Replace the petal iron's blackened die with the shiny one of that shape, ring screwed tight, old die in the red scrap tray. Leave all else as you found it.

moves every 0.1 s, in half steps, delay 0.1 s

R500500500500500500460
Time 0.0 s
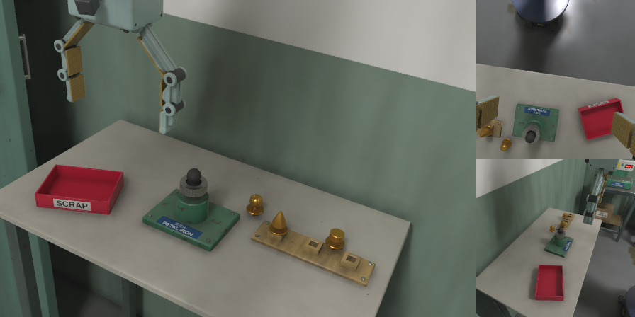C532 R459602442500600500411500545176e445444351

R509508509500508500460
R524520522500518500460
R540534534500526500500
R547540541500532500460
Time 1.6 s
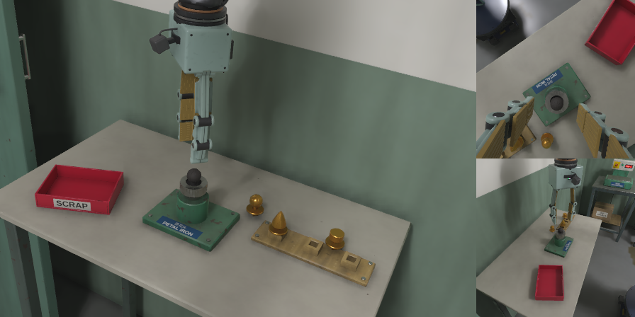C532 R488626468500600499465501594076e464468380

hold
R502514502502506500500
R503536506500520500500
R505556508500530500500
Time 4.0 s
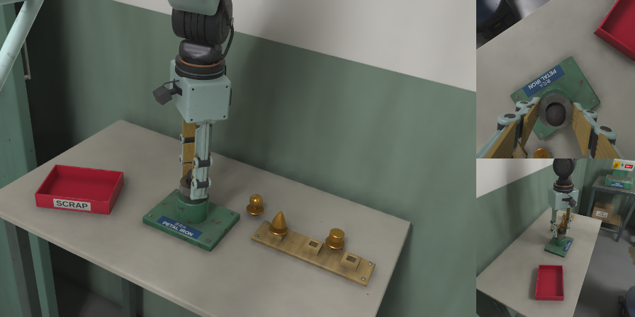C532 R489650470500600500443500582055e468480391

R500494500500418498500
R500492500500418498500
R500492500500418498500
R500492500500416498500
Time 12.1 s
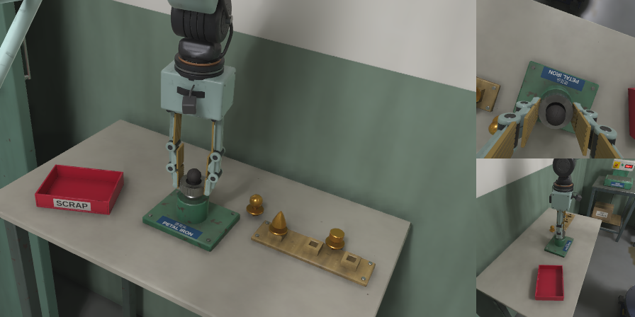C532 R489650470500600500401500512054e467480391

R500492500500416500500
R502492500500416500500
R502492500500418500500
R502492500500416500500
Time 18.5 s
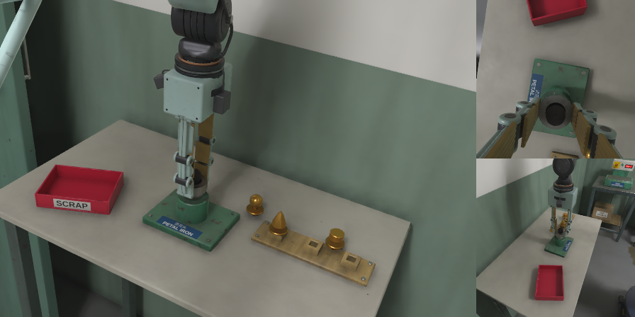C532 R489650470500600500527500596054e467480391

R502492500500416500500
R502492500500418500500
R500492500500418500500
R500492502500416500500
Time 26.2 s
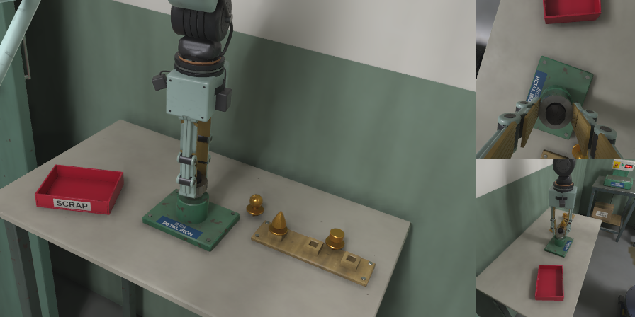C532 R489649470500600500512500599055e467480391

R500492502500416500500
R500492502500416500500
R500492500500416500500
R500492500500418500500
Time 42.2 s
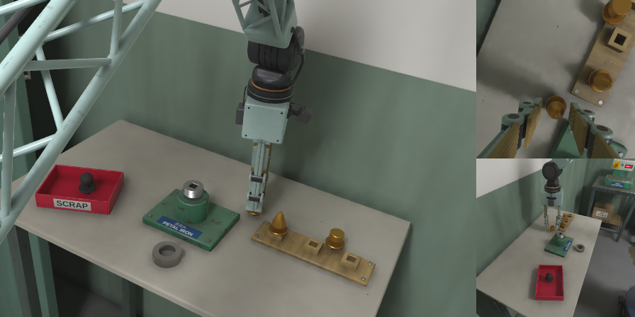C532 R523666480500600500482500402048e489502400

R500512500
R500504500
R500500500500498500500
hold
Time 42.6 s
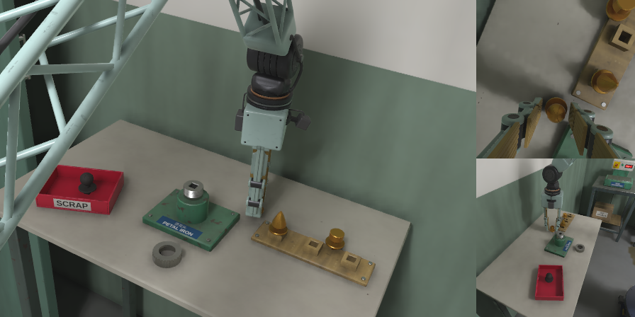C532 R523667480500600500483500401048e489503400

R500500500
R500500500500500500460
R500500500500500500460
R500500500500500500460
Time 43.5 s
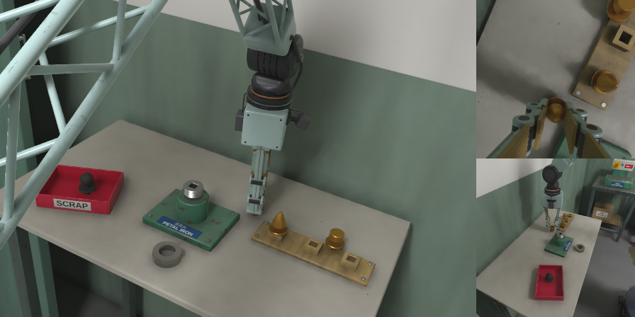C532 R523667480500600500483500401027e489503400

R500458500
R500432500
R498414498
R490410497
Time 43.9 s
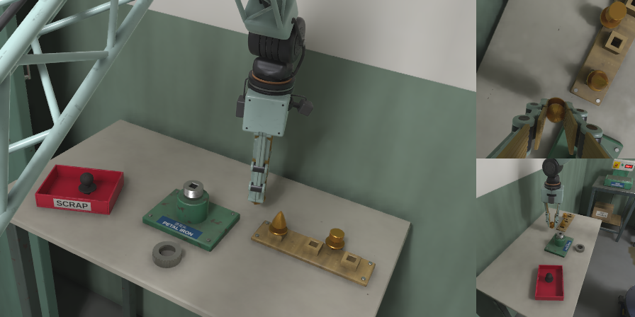C532 R523655480500600500483500401027e487495396

R479418494
R463440488
R444452482
R423470478
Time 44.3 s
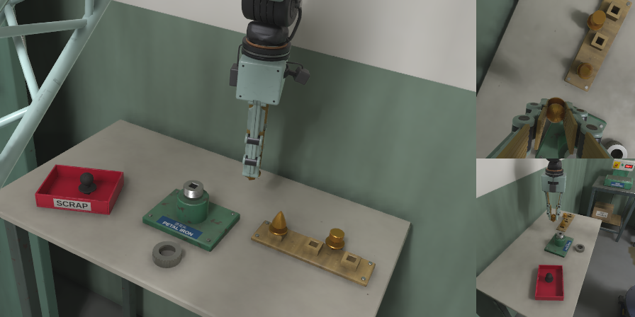C532 R516640477500600501483501401027e481484390

R409484474498500500500
R404496472
R406502472
R425508478
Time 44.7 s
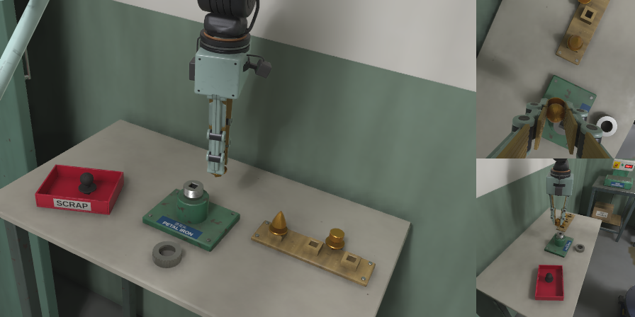C532 R494639471502600501483501401027e469476386

R450514485
R477512494
hold
hold
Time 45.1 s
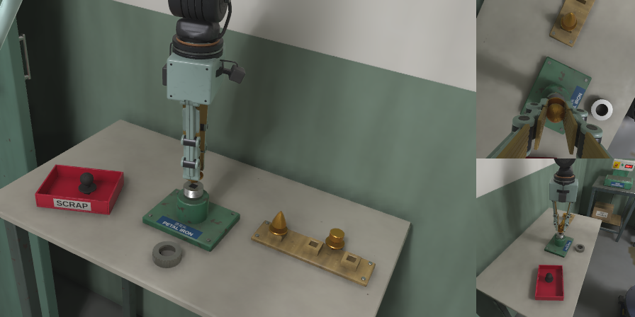C532 R489641470501600500483500401027e466475387

hold
R500506498
R500516498
R502520500
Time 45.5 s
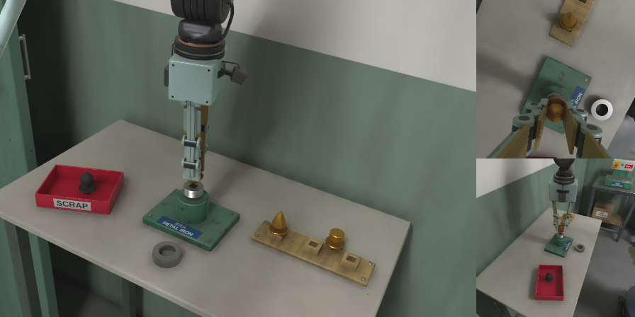C532 R489643469500600500483500401027e466476388

R502516500
R500508500
hold
hold
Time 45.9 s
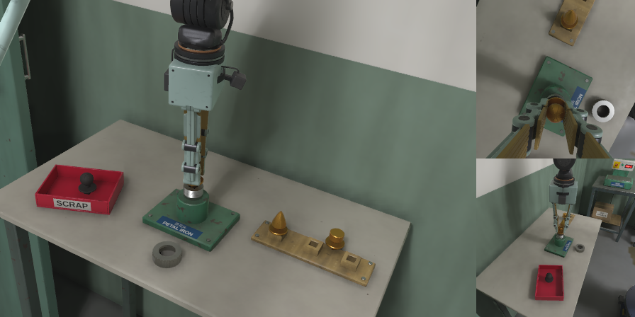C532 R489644469501600500483500401027e466477388

R500500500500486500500
R500494500500472500500
R500492500500466500500
R500494500500464500500
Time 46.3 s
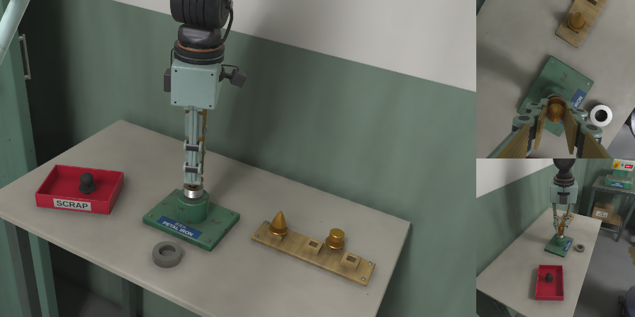C532 R489643469500600500500500400027e466476388

R500498500500464500500
R500500500500466500500
R500498500500466500500
R500498500500466500500
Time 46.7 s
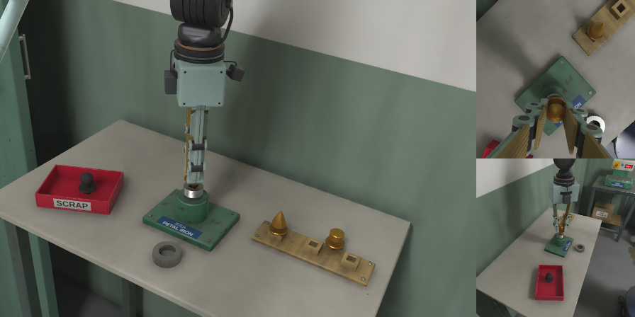C532 R489643469501600500526500403027e466476388

R500498500500466500500
R500500500500466500500
R500502500500466500500
R500502500500470500500
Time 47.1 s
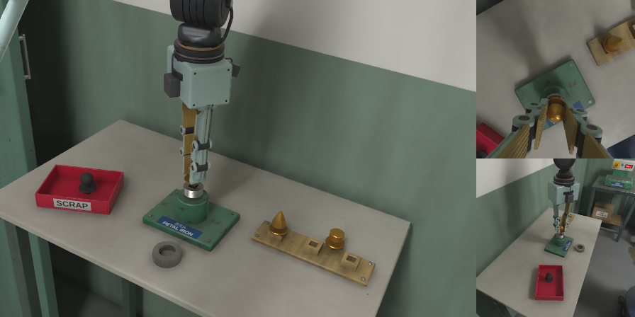C532 R489643469501600500550500413027e466476388

R500506500500480500500
R500510500
R500510500
hold
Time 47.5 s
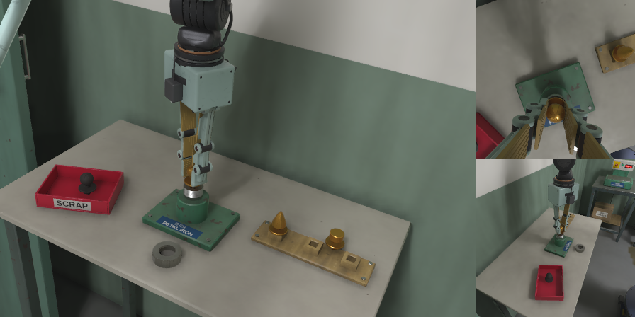C532 R489645469500600500558500418027e466477389

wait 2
R502502500
R502508500
R500510500
R500510500
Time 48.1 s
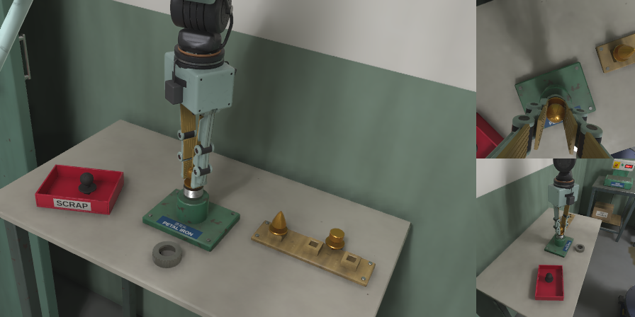C532 R489646470500600500557500418027e467478389

hold
hold
R500504500500500500521
hold
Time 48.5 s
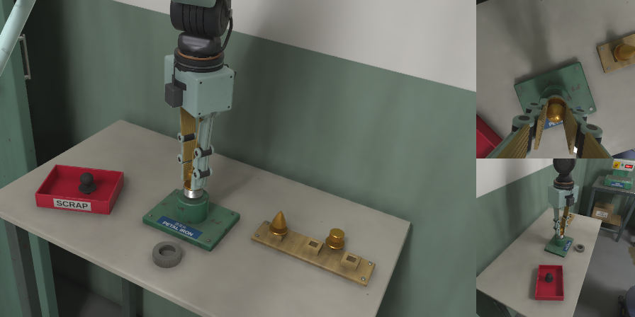C532 R489647469500600500557500418027e467478390

hold
R500502500
hold
hold
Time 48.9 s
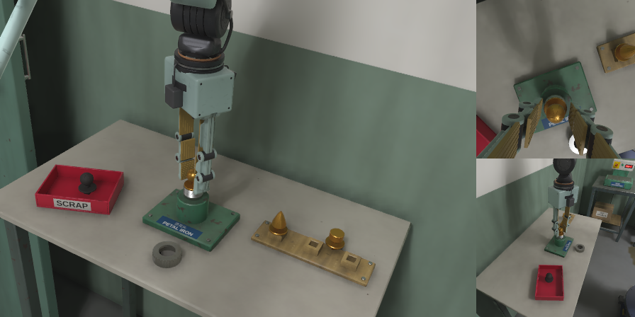C532 R489648469500600500557500418048e467479390

R500496500
R500476500
R500454498
R500444496500498500500
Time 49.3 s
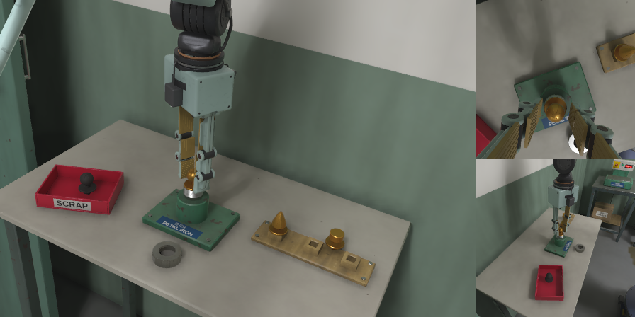C532 R489644470501600500557500418048e466476387

R497448490500494500530
R488458465498488500500
R479470436498484500500
R476486422500482500500
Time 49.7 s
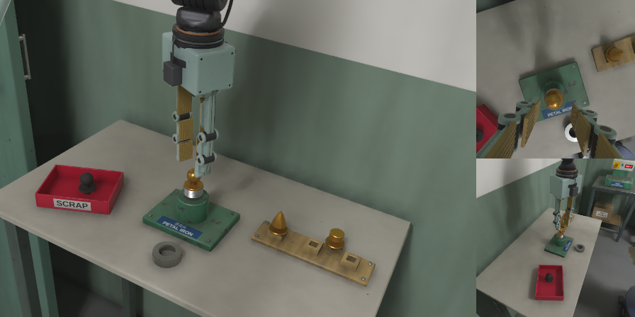C532 R487634464501600500562500422068e464467379

R473498418498480502500
R476514426498480502500
R479530438496482500500
R483548452496484500500
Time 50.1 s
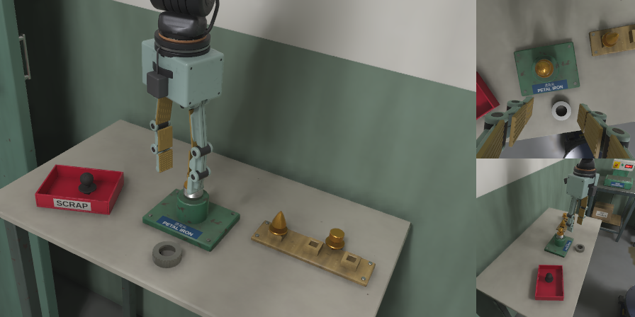C532 R482635448501600502573501432078e461461372

R486564463496484500500
R493578473498480500500
R494586483498480502500
R497574490498484502500
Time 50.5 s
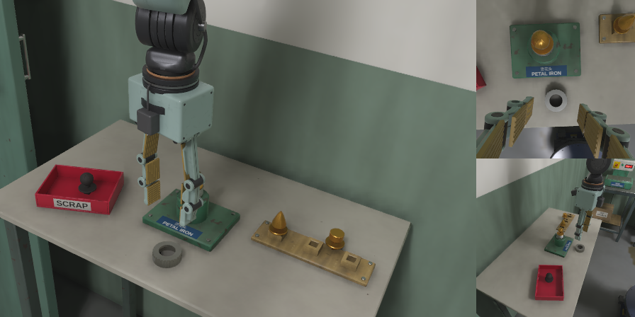C532 R480649440500600501582500443078e463467379

R499554494500488500500
R500526498
R500508500500498500500
hold
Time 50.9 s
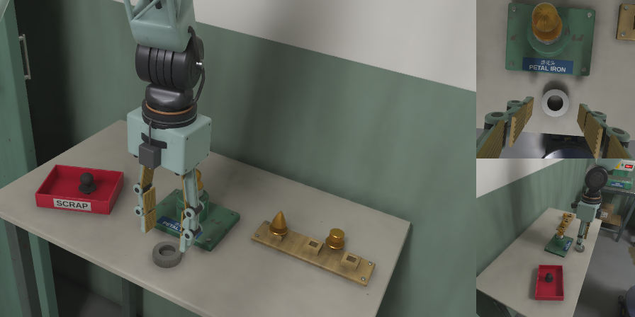C532 R479659439500600500586500449078e464472384

hold
R500518502
R500536504
R500550504
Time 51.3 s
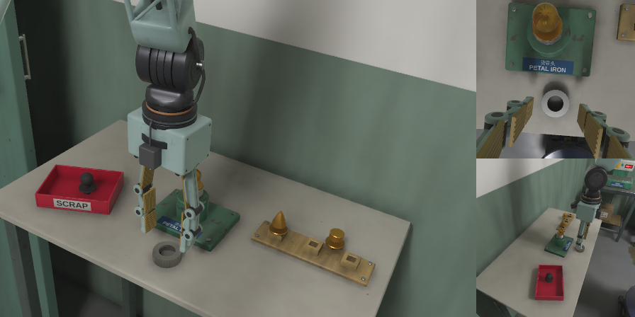C532 R479661440500600500586500449078e465474386

R498548500
R500538500
R500526498
R500510498
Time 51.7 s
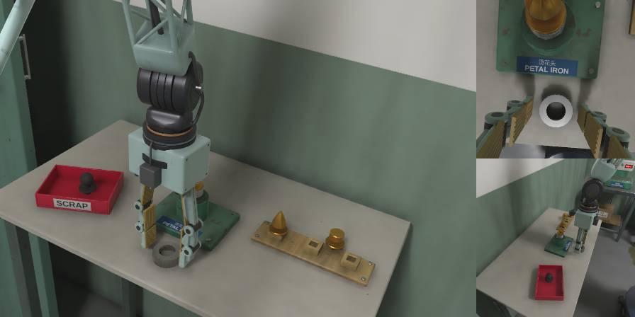C532 R479671440500600499586500449078e466480391

R500504500
hold
R500500500
R500500500500500500460
R500500500500500500460
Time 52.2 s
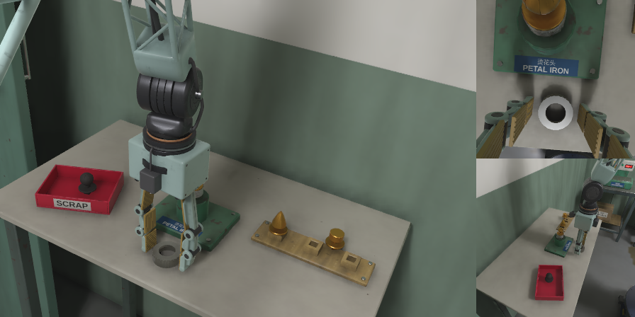C532 R479672440500600500586500449078e466480391

R500500500500500500460
R500500500500500500460
R500500500500500500460
R500500500500500500490
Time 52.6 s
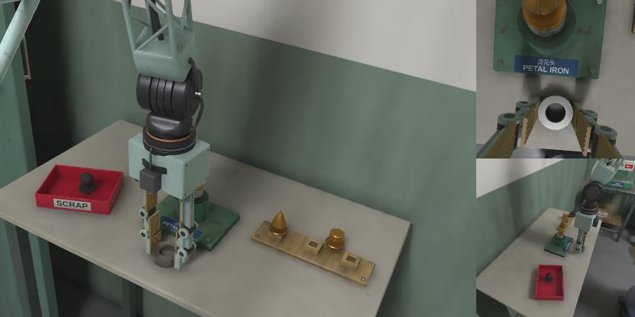C532 R479672440500600500586500449055e466480391

R500496500500500500490
R500474500500500500490
R500446500
R500416500
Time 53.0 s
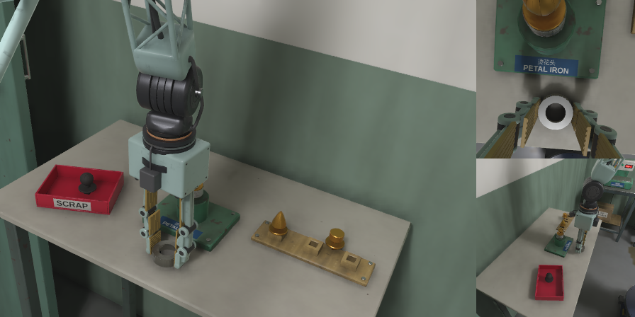C532 R479668440500600500586500449055e466476388

R500400500
R500394504
R503400512
R509416527
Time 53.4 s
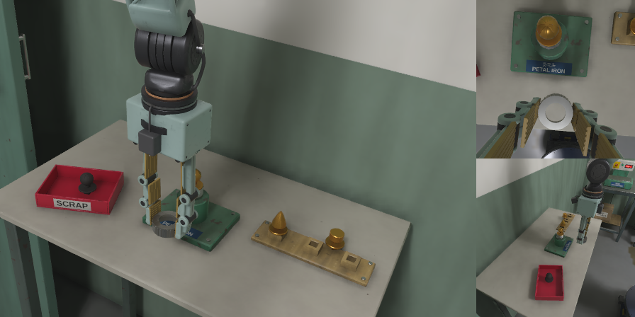C532 R480647440500600501586500449055e462463375

R515432543
R520456560
R524476574
R527494588
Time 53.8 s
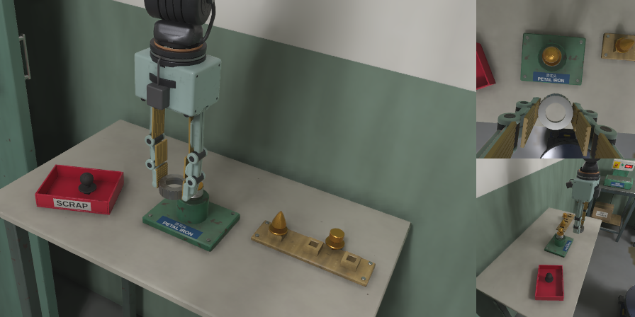C532 R483634450500600499586500449055e462463375

R530504593
R526512576
R518516552
R509512527
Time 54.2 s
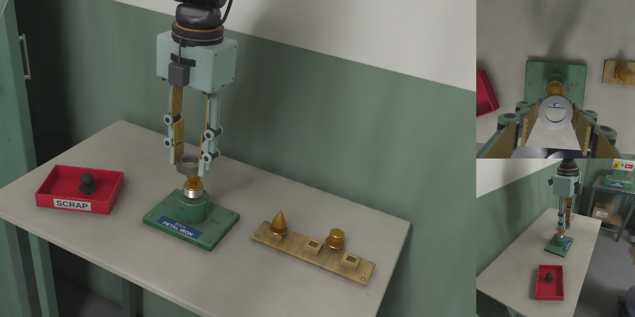C532 R488635467499600498586500449055e466473385

hold
hold
hold
R500516500
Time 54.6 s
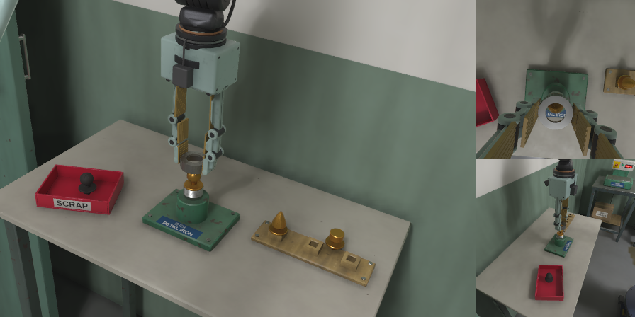C532 R489636470500600500586500449055e466473385

R500532500
R502540500
R500538500
R500534500
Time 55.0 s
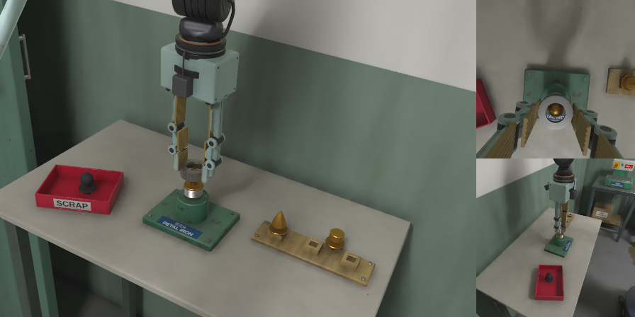C532 R489644470500600500586500449055e467477388

R500532500
R500524500
R500516500
R500508498
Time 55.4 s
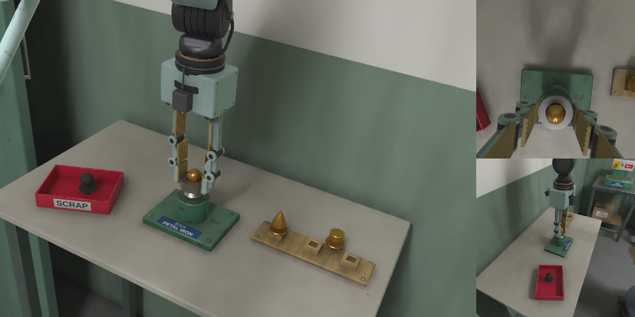C532 R489649470500600500586500449055e467480391

hold
hold
R500506500500534500500
R500506500500568500500
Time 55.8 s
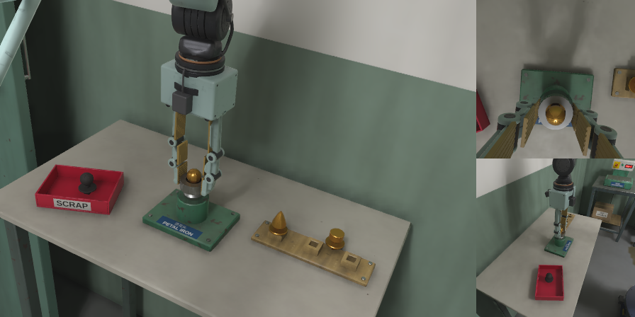C532 R489649470500600500581500441055e467480391

R500506500500582500500
R500506500500582500500
R500506500500582500500
R500506500500582500500
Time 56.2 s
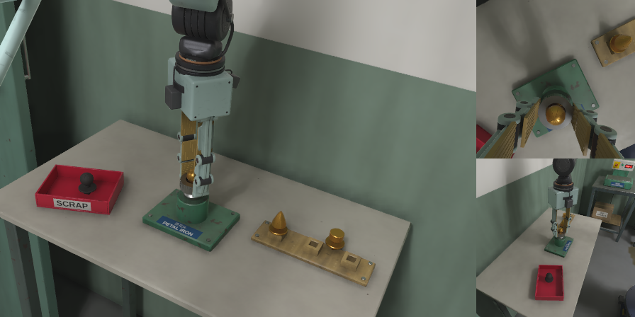C532 R489649470500600500533500405055e467480391

R500506500500582500500
R500506500500582500500
R500506500500582500500
R500506500500582500500
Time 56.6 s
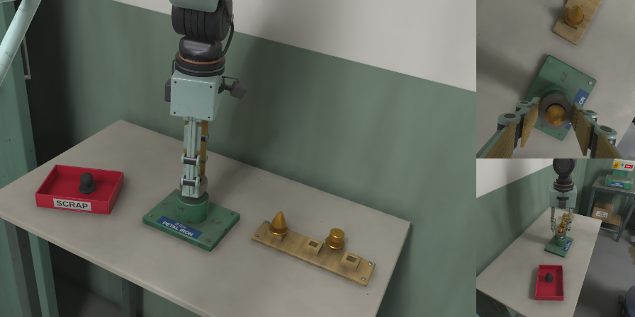C532 R489649469500600500473500404055e467480390

R498506502500582500500
R500506502500582500500
R500506502500582500500
R500506502500582500500
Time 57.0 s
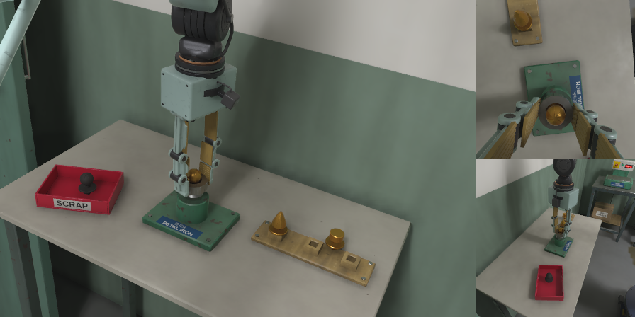C532 R489649469500600500423500437055e467480390

R500506502500582500500
R500506502500580500500
R500506502500582500500
R500506502500582500500
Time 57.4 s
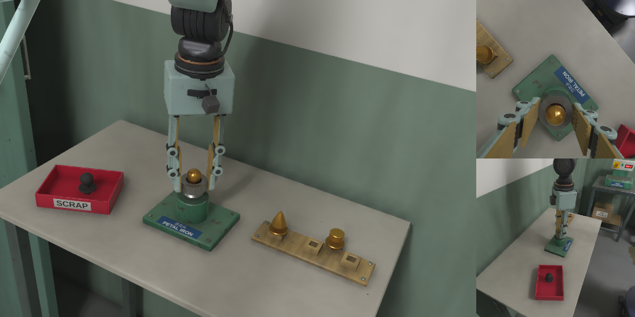C532 R489649469500600500400500492055e467479390

R500506502500582500500
R500506502500582500500
R500506502500582500500
R500506502500582500500
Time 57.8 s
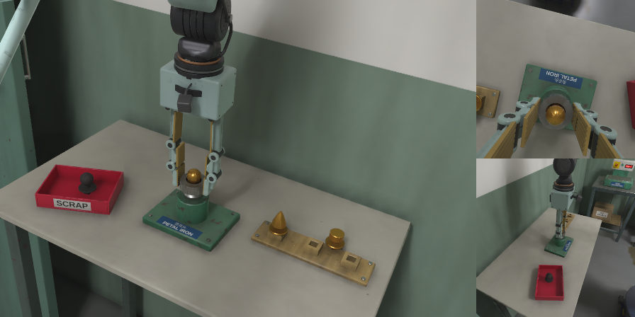C532 R489649469500600500414500550055e467480391

R502506502500582500500
R502506502500582500500
R502506502500582500500
R502506502500582500500
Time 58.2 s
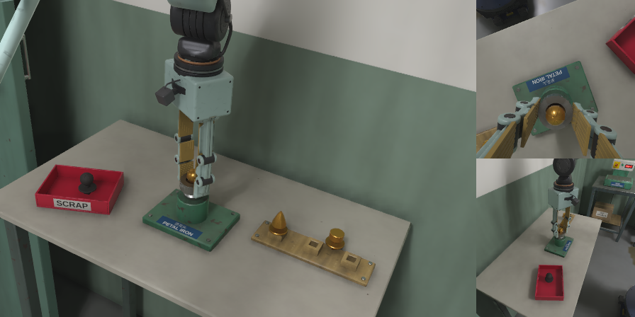C532 R489649469500600500458500591055e467480391

R502506502500582500500
R502506502500582500500
R502506502500582500500
R502506500500582500500
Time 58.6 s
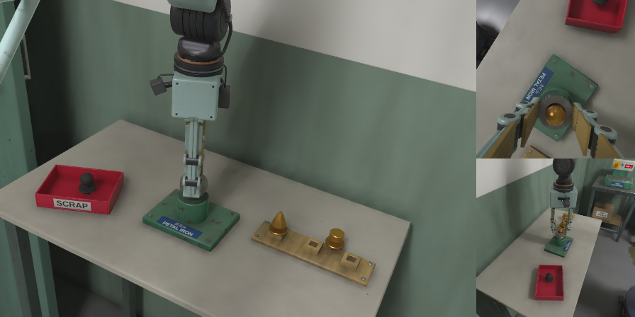C532 R489649470500600500517500598055e467480391

R502506500500582500500
R502506500500582500500
R502506500500580500500
R502506500500582500500
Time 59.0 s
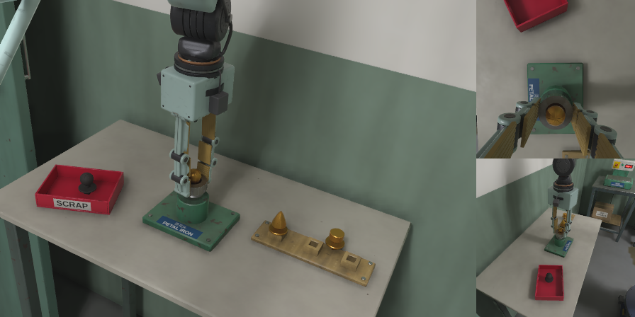C532 R489649470500600500575500566055e467480391

R502506500500582500500
R502506500502582500500
R502506500502582500500
R502506500500572500500
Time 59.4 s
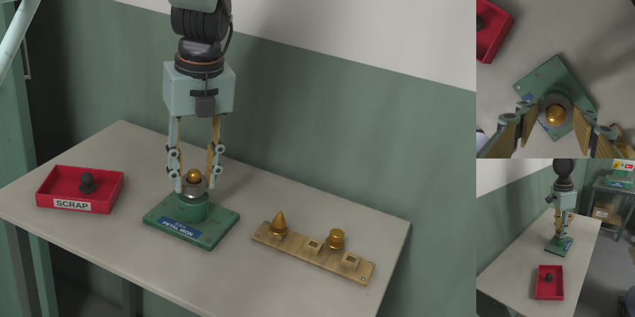C532 R489649470500600500598500518055e467480391

R502506500500542500500
hold
hold
R500506500500498500510
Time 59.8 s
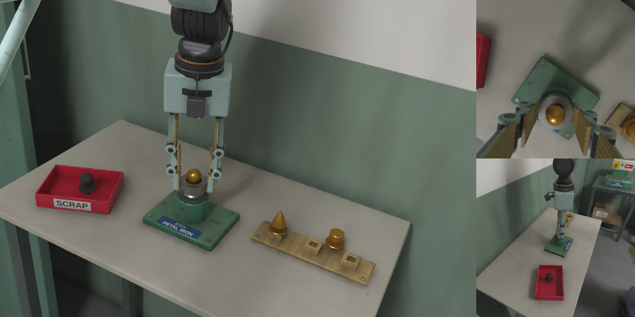C532 R489649470500600500600500500055e467480391

R500506500500494500500
R500506500500484500500
R502506500500470500500
R500502500500448500500
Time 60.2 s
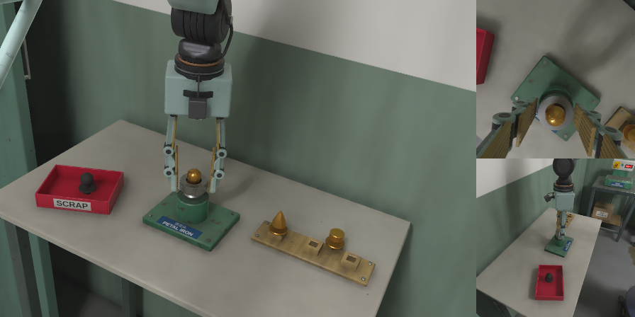C532 R489650470500600500599500512065e467480391

R500498500500430500500
R500500500500420500500
R500500500500420500500
R500500500500420500500
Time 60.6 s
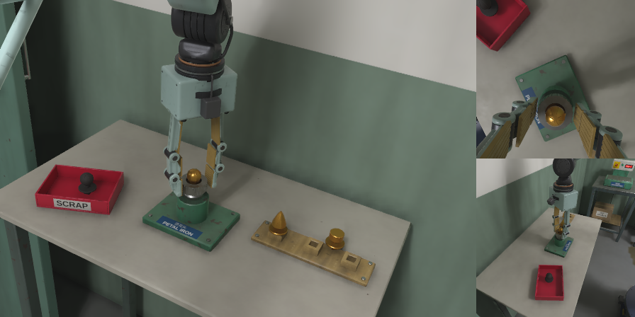C532 R489650470500600500577500563065e467480391

R500498500500420500500
R500498500500420500500
R500500500500420500500
R500500500500420500500
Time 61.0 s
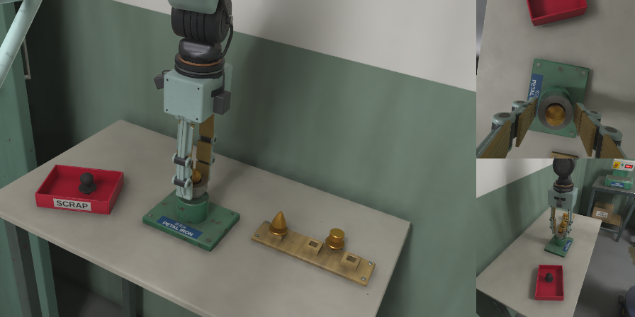C532 R489650470500600500528500596065e467480391

R500500500500422500500
R500500500500420500500
R500500500500420500500
R500500500500420500500
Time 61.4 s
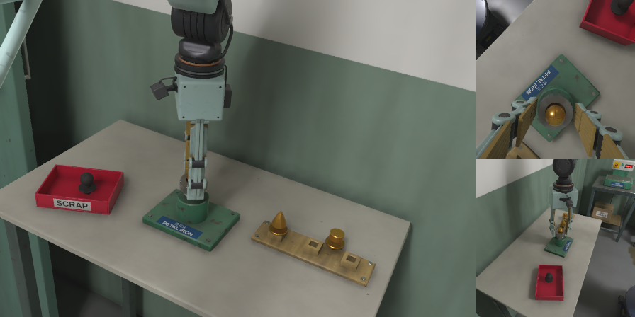C532 R489650470500600500468500595065e467480391

R500500500500420500500
R500500500500422500500
R500500500500422500500
R500498500500420500500
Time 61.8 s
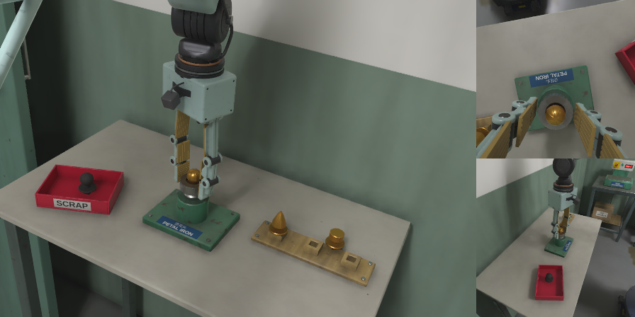C532 R489650470500600500420500561065e467480391

R500500500500420500500
R500500500500420500500
R500500500500420500500
R500498500500420500500
